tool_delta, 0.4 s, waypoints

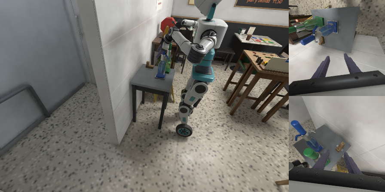R 264 471 1542, -56 81 -18, -30 0 95, 60. L 138 443 1131, -32 81 50, -16 47 -87, 60. Base. Camera 1496, 3 64 77, 100 -4 0

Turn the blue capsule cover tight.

done
